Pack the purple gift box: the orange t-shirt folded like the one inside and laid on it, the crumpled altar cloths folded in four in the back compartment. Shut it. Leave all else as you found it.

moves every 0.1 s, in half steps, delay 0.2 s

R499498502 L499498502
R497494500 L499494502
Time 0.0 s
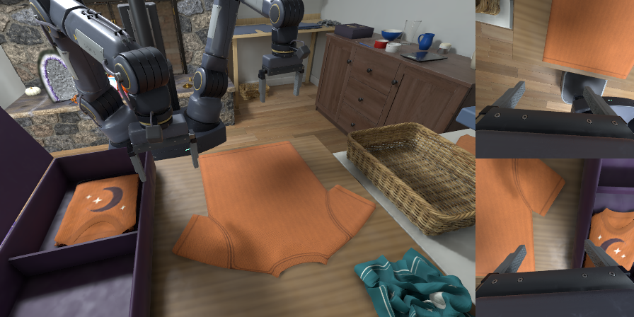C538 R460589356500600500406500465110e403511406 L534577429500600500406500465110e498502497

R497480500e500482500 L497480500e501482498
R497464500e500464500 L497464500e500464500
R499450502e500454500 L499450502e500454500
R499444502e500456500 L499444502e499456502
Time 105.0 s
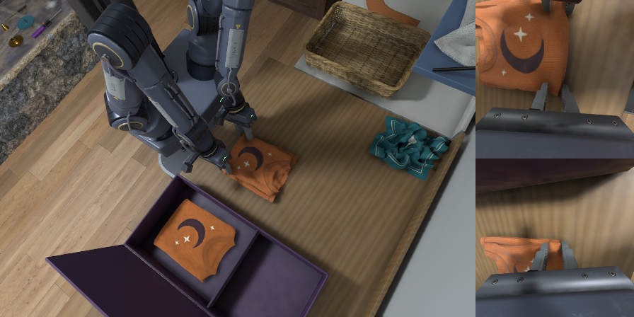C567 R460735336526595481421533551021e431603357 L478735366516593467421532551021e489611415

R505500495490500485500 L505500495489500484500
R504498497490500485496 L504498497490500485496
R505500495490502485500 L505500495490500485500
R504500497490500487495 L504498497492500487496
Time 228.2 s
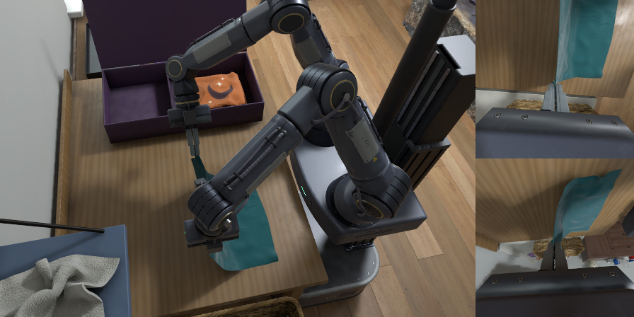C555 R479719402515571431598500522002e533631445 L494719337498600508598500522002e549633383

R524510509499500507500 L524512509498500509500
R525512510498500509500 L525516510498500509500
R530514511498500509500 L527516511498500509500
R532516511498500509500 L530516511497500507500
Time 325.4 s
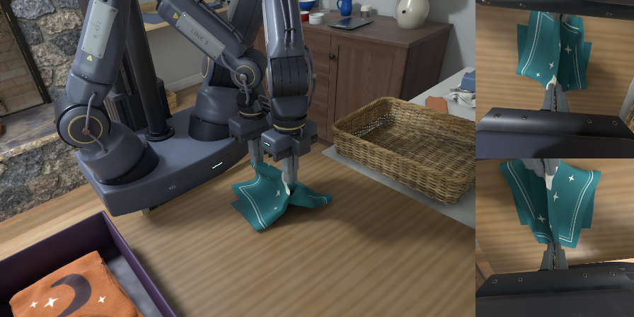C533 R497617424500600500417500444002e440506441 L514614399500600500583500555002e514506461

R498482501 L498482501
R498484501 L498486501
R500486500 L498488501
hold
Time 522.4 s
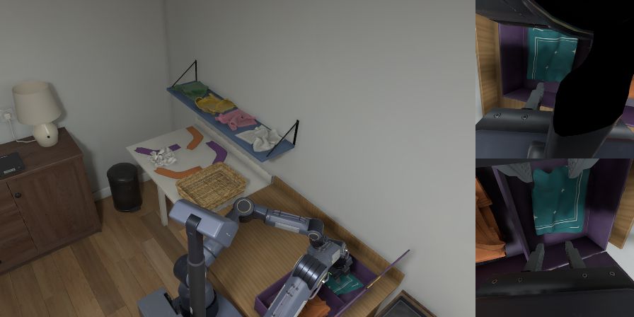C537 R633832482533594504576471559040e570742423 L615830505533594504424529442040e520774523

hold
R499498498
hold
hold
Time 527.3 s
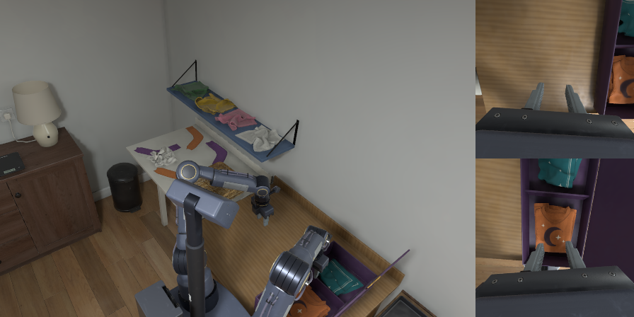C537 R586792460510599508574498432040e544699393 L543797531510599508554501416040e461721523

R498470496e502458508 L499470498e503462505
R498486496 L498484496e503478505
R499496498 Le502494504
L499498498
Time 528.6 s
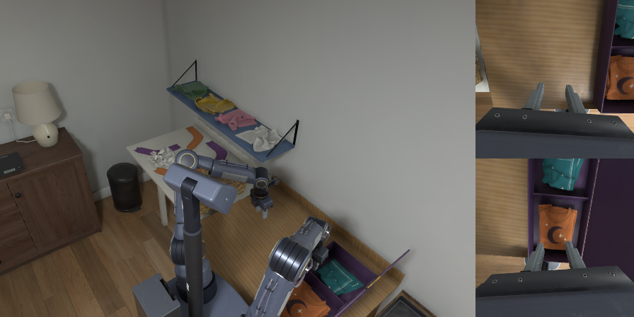C537 R581785465510599508574498432040e538691402 L539790537510599509554502416040e455713532

B499562500
B499566500
B499567501
B498567501
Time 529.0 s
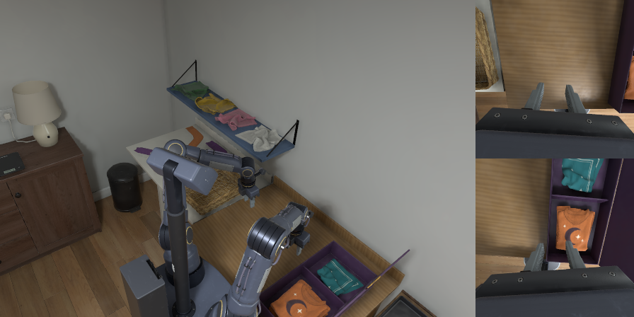C537 R566785485511599508574497433040e523691422 L524790556510599508554501416040e439713552

B498562500
B499556500
B500549500
B499540500
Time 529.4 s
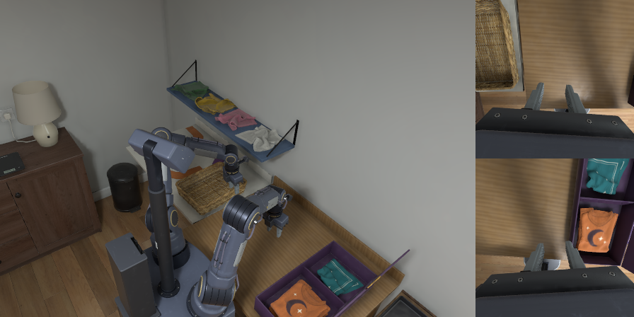C537 R548785507511599508574497433040e506691443 L506790578511599508554501416040e422713572

B499529500
B500515501
hold
B500501500
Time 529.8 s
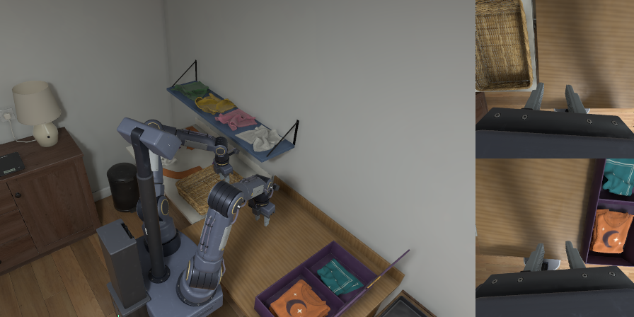C537 R539785519511599508574497433040e498691453 L496790590511599508554501416040e414713583

hold
B500503500
B500504500
B500505500
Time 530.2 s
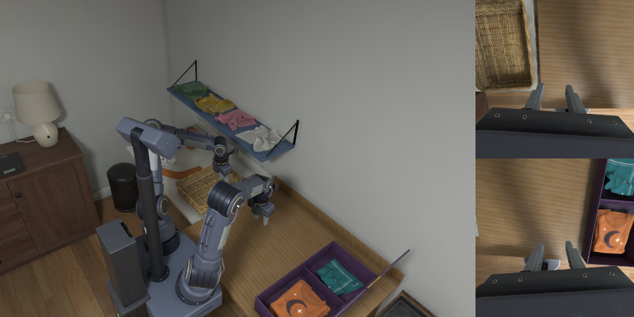C537 R539785519511599508574497433040e498691454 L497790590510599508554501416040e414713583

B500505500
B500506500
B499507500
B499508500
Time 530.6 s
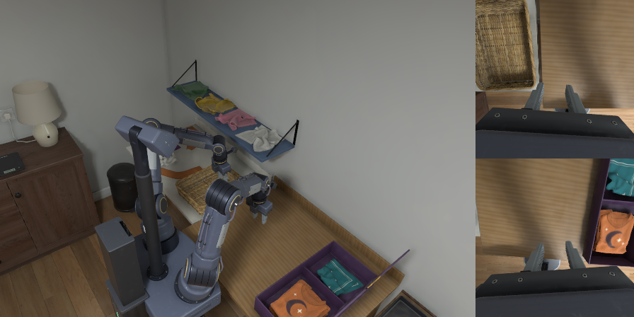C537 R538785521511599508574497433040e497691455 L495790592511599508554501416040e413713585

B500509500
B500510500
B500510500
B500510500
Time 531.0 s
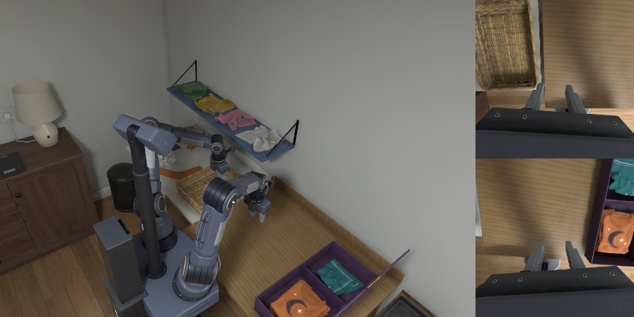C537 R535785523511599508574497433040e494691458 L493790595511599508554501416040e410713588

B500510500
B500510500
B500511500
B500512500
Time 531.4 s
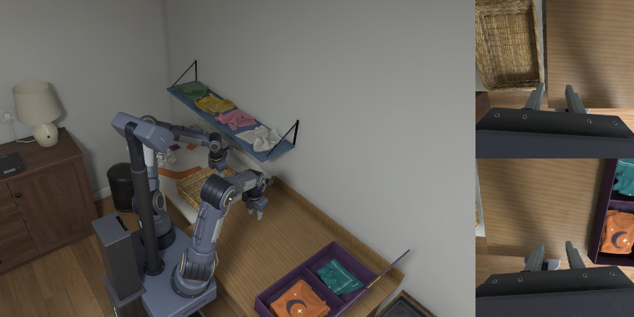C537 R533785527511599508574497433040e492691462 L490790598511599508554501416040e408713591

B499511500
B499511500
B500511500
B500511500
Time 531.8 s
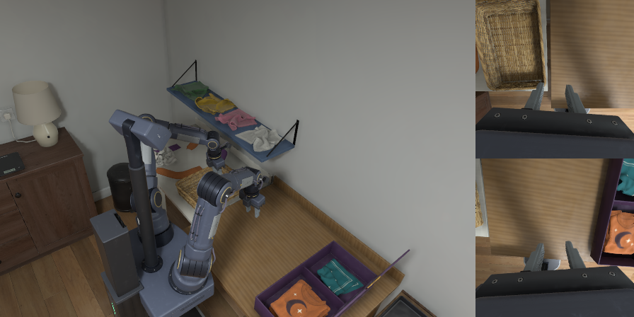C537 R530785531511599508574497433040e489691465 L487790602511599508554501416040e405713595

B500511500
B500510500
B500510500
B500509500
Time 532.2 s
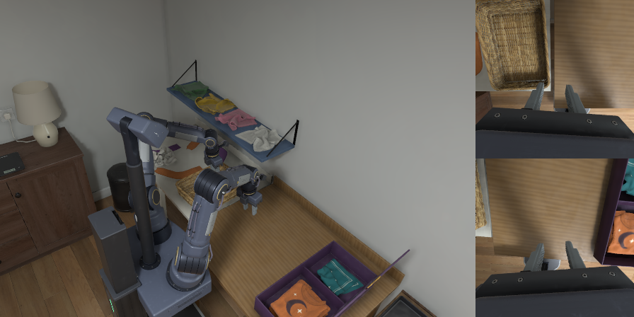C537 R527785534511599508574497433040e486691469 L485790605511599508554501416040e402713598

B500509500
B500508500
B499507500
B499506500
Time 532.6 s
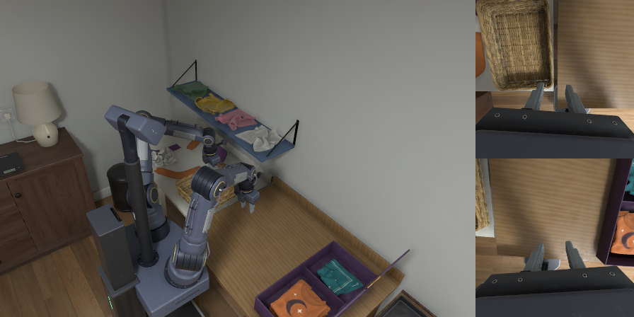C537 R525785537511599508574497433040e484691472 L482790608511599508554501416040e400713601

B500505500
B500505500
B500504500
B500503500
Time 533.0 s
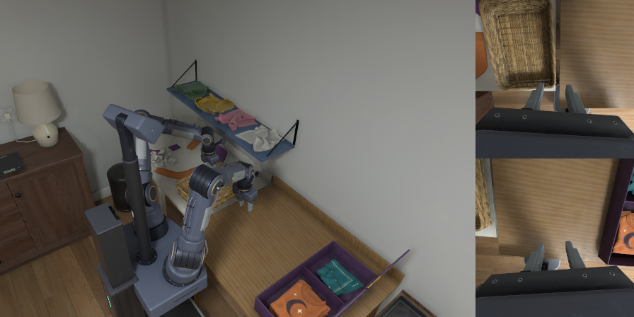C537 R523785539511599508574497433040e482691474 L481790610511599508554501416040e398713603

hold
hold
hold
hold
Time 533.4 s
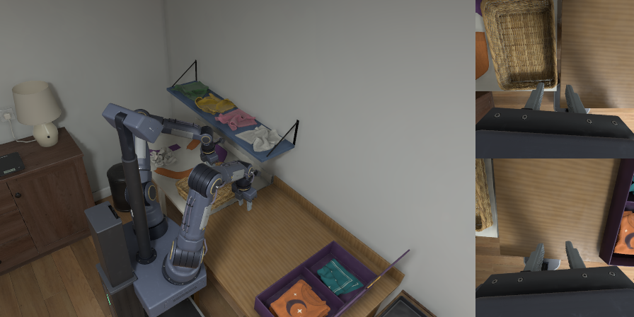C537 R523785540511599508574497433040e482691474 L480790611511599508554501416040e398713604

hold
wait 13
B498502500
B490508500
B479516500
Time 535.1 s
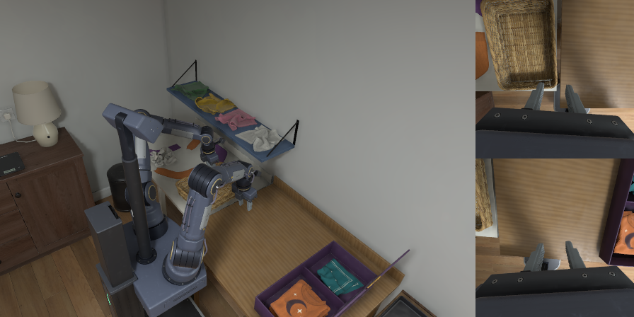C537 R523785540511599508574497433040e481691474 L480790611510599508554501416040e397713604

B473521500
B476519500
B488510500
B498506500
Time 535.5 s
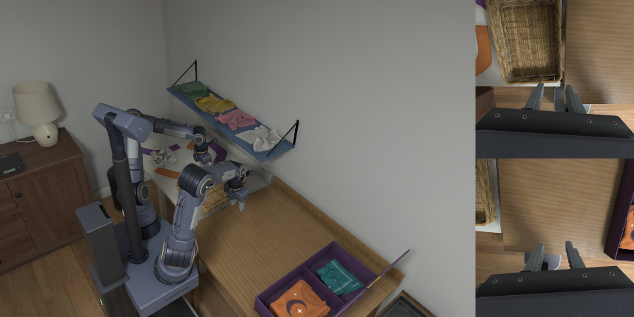C537 R509784540511599508574497433040e469691474 L467789611511599508554501416040e385713603

B502511500
B501521500
B500531500
B499541499
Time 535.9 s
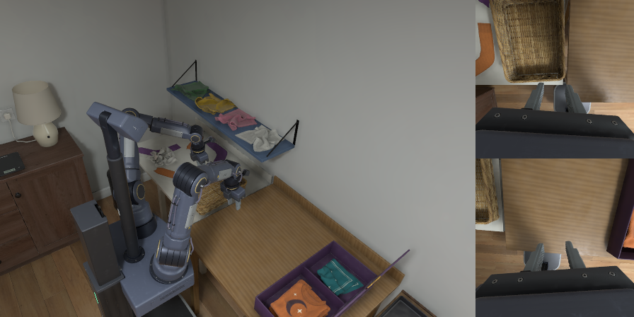C537 R509785543510599508574498433040e466691478 L466790614510599508554502416040e383713607

B499548499
B500554499
B500559500
B500566499
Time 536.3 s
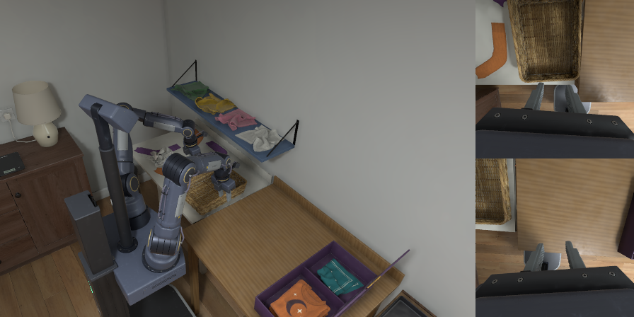C537 R496785558511599508574497433040e455691493 L453790630510599508554501416040e371713622

B500569499
B500572499
B500572499
B500572499
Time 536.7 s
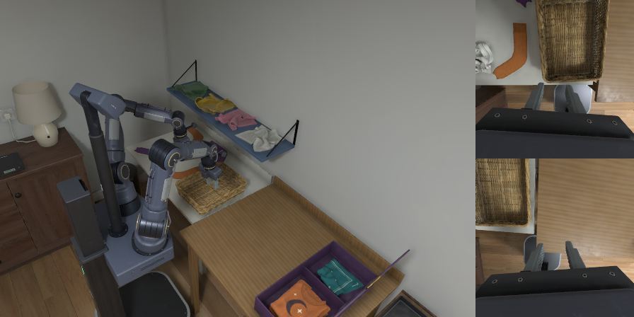C537 R479785581511599508574497432040e437691515 L436790652510599508554501416040e354713645

B500571499
B500569499
B500567500
B500562500
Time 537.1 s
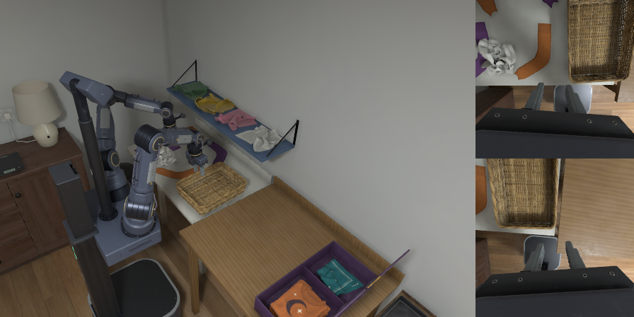C537 R461785604511599508573497432040e419691539 L419790676511599508553501415040e336713669

B500554499
B500548499
B500542499
B500533500
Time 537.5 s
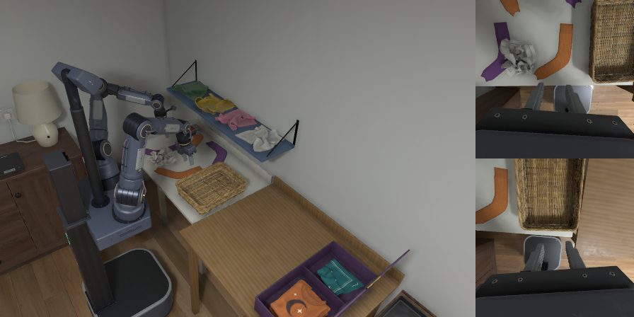C537 R447785623511599508573497432040e405691558 L405790695511599508553501415040e322713688

B500525500
B500516500
hold
hold
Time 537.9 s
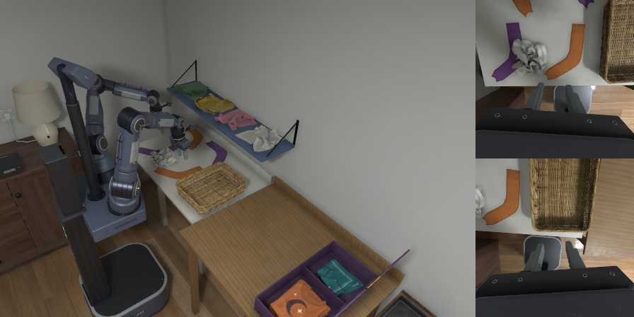C537 R440785632511599508573497432040e398691567 L398790704511599508553501415040e316713697

hold
hold
hold
hold
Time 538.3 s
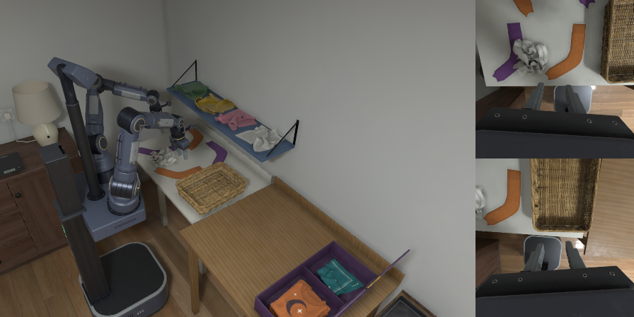C537 R440785632511599508573497432040e398691567 L398790704511599508553501415040e316713697

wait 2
L499500498
L498508501498504501500
L496520506496508502500e505506506
L496536513494514501500e510506506
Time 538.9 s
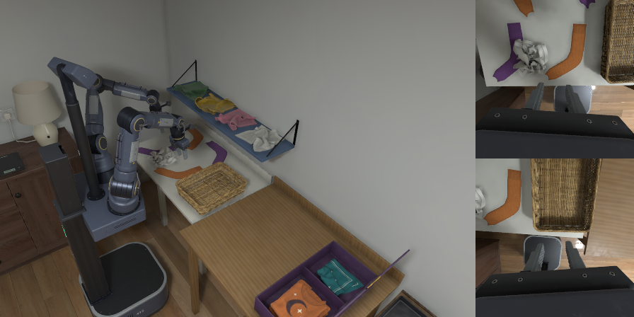C537 R440785632511599508573497432040e398691567 L398790704511599508553501415040e316714698

L494552519492520502500e513508509
L490566525490524503500e516514514
L485578532490528503500e520518517
L479588538491532500500e521518519
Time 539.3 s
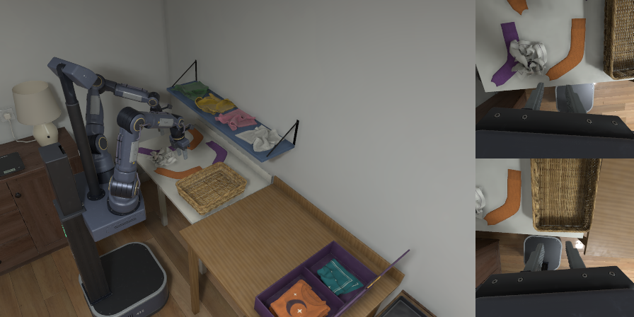C537 R440785632511599508573497432040e398691567 L397799707510600502543498410040e318716700

L471592541493534499500e522518518
L461598547496534500500e524520517
L451600549500534500500e526522516
L445594552503534501500e528522515
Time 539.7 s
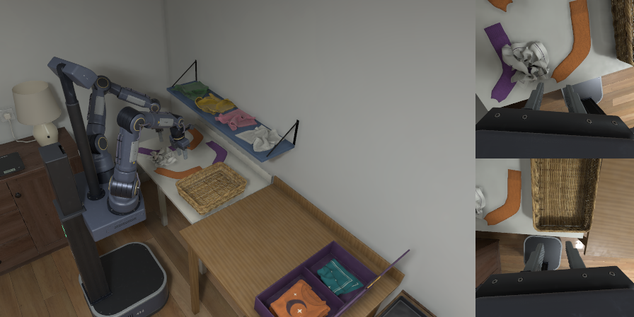C537 R440785632511599508573497432040e398691567 L392818716508599493521492403040e323720703

L438588551505534502500e527522513
L436580550508534503500e526520512
L436566546509530504500e525516510
L437556543510528506500e524514508
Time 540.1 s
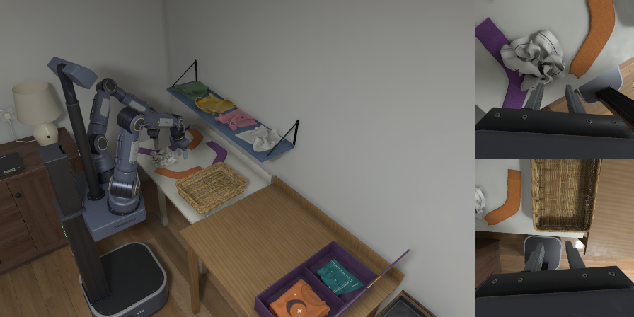C537 R440785632511599508573497432040e398691567 L381838727506600493497493400040e328725706

L446542536509524504500e519512506
L457528526507516505500e513510504
L470516517506510504500e510506502
L486506507504506503500e507504501
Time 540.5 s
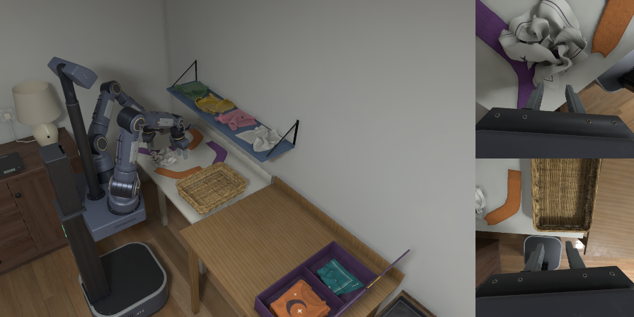C537 R440785632511599508573497432040e398691567 L369849736502600498478498402040e332727708

Le504502500
hold
hold
L500506496500500500495
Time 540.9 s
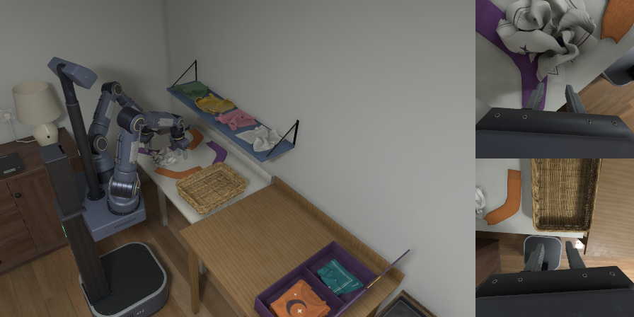C537 R440785632511599508573497432040e398691567 L366851738500600500475500403040e333728708

L501514493500500500488
L503520492
L503522492500500500480
L503524492
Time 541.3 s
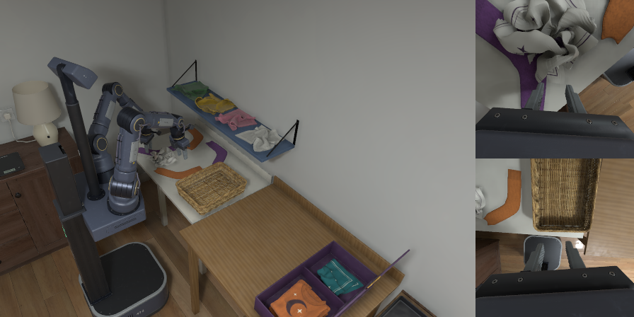C537 R440785632511599508573497432040e398691567 L366854737500600500475500403030e334729709

L501526493501500497493
L502528495
L500526496
L501526497
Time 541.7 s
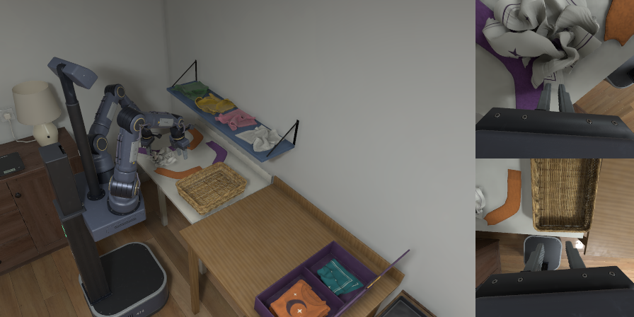C537 R440785632511599508573497432040e398691567 L367859736501600500475500403013e335733711

L501524497
L499522498
L499520498
L499516498
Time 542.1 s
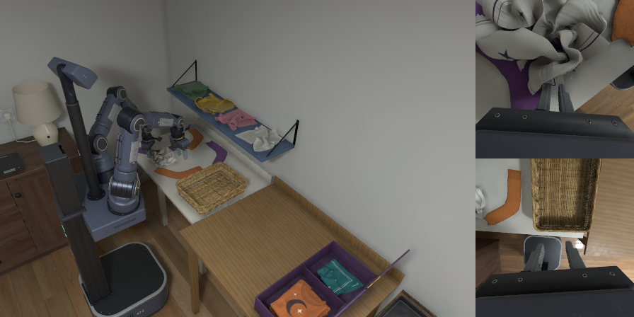C537 R440785632511599508573497432040e398691567 L367865736501600500475500403013e337737712

L499512498
L499506498
hold
hold
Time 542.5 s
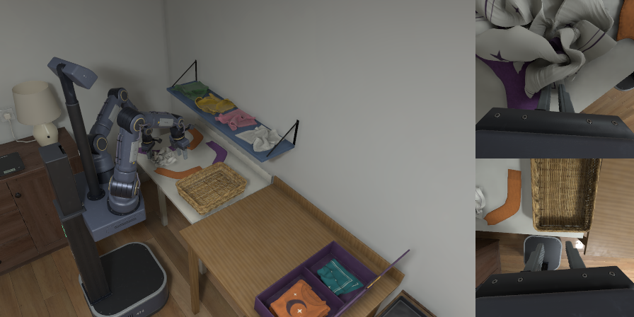C537 R440785632511599508573497432040e398691567 L367867736501600500475500403013e338739713

L499504498
L499502498
L499500498
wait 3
L497498495
L496500488
L496500484
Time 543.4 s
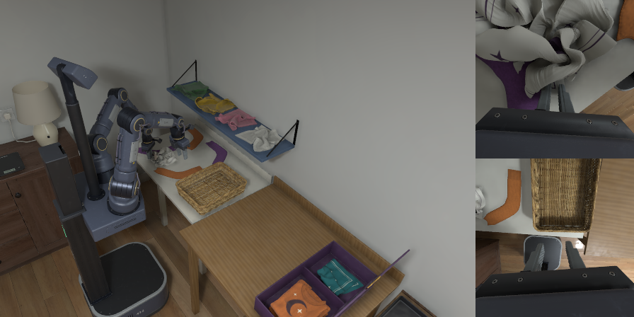C537 R440785632511599508573497432040e398691567 L367867736501600500475500403013e338739713

L497500481
L496500482
L495500480
L495500480
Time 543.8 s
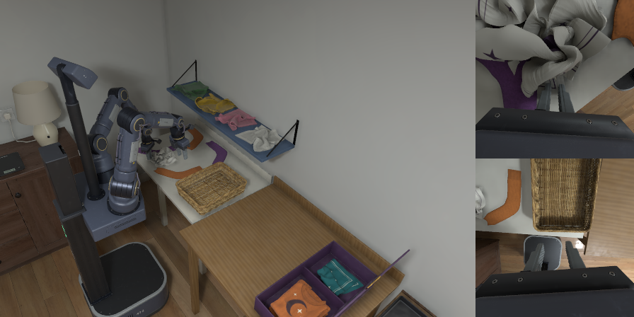C537 R440785632511599508573497432040e398691567 L366867733501600500475500403013e339737712

L496500482
L496500482
L496500482
L496500479
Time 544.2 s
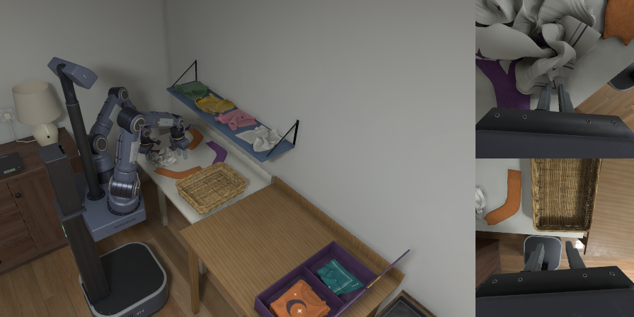C537 R440785632511599508573497432040e398691567 L365867730501600500475500403013e340736711

L495500480
L496500484
hold
hold
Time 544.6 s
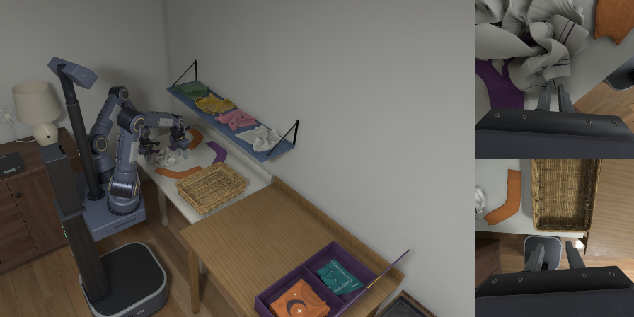C537 R440785632511599508573497432040e398691567 L364867727501600500475500403013e341735711

hold
L499494498
L499490498
L501486497
L501486497500500500505
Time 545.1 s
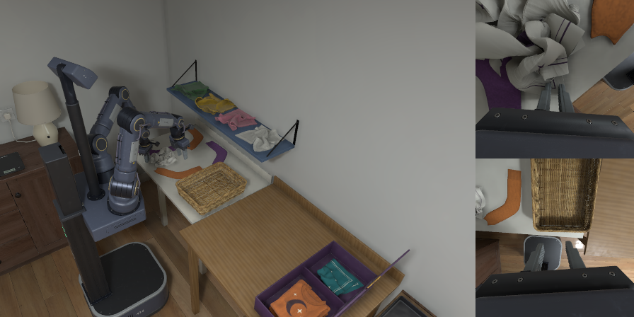C537 R440785632511599508573497432040e398691567 L364866727501600500475500403013e340734710

L499488498
L497492499500498500514
L496496502
L496498504499498503508
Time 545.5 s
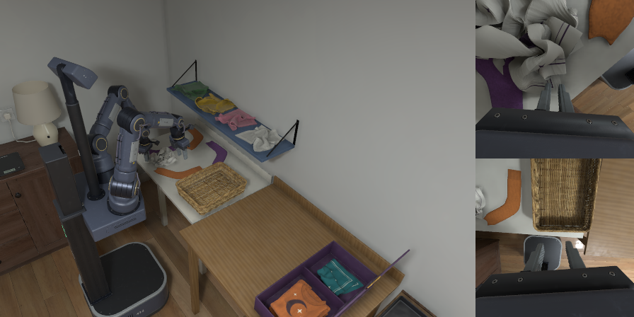C537 R440785632511599508573497432040e398691567 L364864726501600500475500403022e339733710

L495498507
L497498508500500500509
L496498506
L496498504
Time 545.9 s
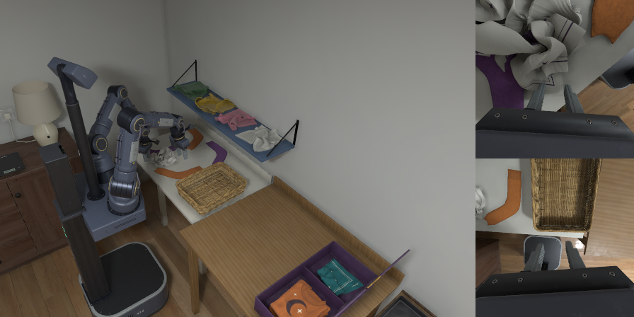C537 R440785632511599508573497432040e398691567 L364864728500600499476499403042e339733710

L498500501500498500500
L500502500
L499506498
L499508498
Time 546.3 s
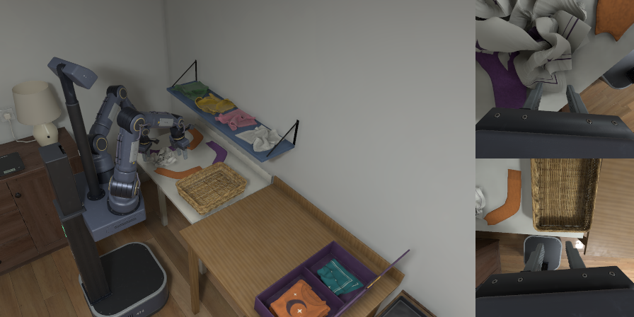C537 R440785632511599508573497432040e398691567 L363864729500600499477499403044e338734711

L499510498
L499508498
L499504498
hold
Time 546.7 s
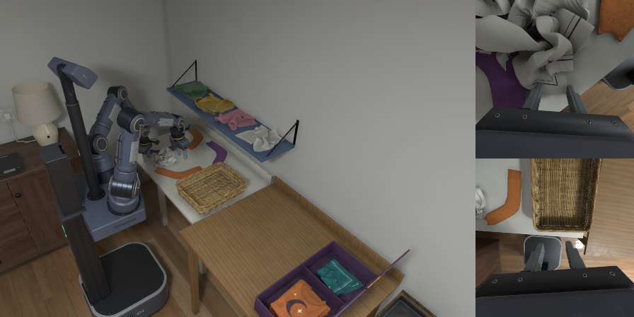C537 R440785632511599508573497432040e398691567 L363866729500600499477499403044e339736711

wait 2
L501500497
L501502497
L499504498
L499504498500500500494
hold
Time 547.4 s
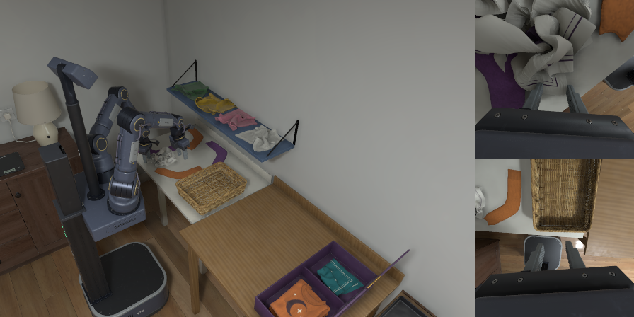C537 R440785632511599508573497432040e398691567 L363867729500600500477500403044e339736711

hold
hold
hold
hold
L498504496500500500494
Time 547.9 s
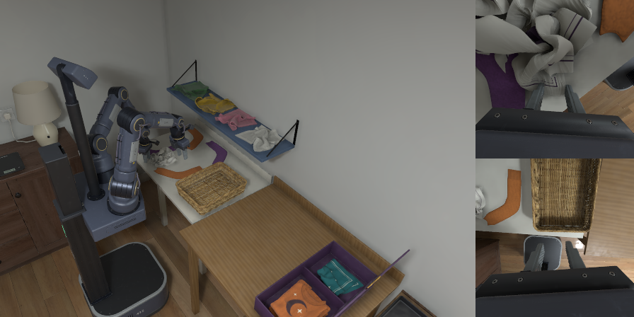C537 R440785632511599508573497432040e398691567 L363867729500600500477500403038e339736711

hold
L498504496498500501493
hold
hold
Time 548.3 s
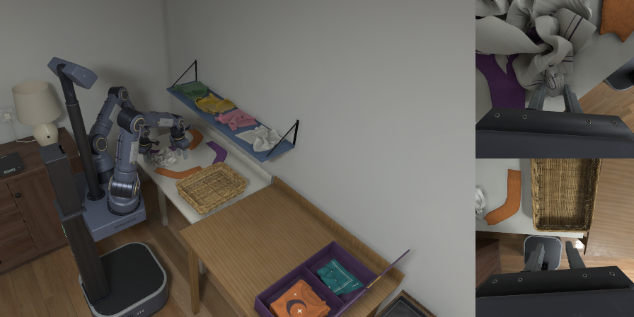C537 R440785632511599508573497432040e398691567 L363867729500600500477500403026e339736711

L498502496
L498502496500500500493
L498504496
hold
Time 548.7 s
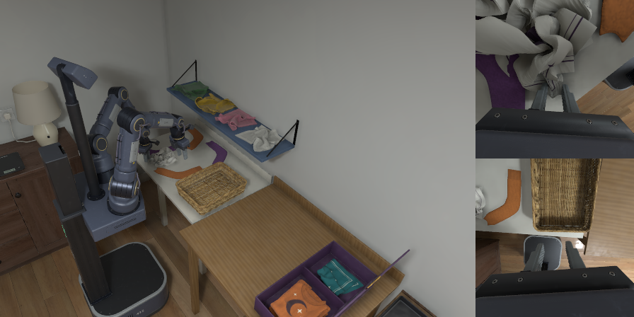C537 R440785632511599508573497432040e398691567 L363867729500600500477500403019e339736711

hold
L498504496500500500494
hold
L498504496498500501495
hold
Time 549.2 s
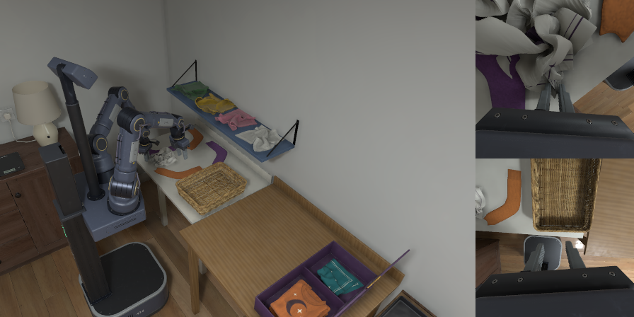C537 R440785632511599508573497432040e398691567 L364867729500600500477500403013e339736711

L496502497500500500495
hold
L498504496
hold
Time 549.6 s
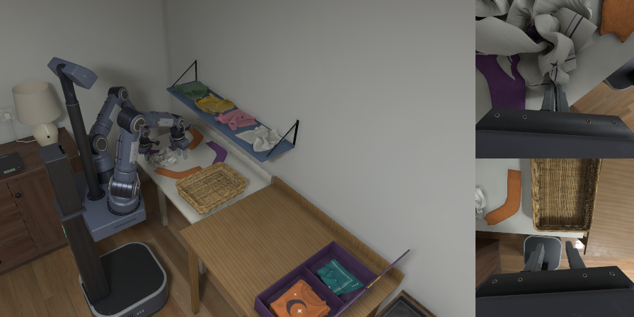C537 R440785632511599508573497432040e398691567 L363867729500600500477500403002e339736711

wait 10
L499484498
L499470498
L502458499
L504452498
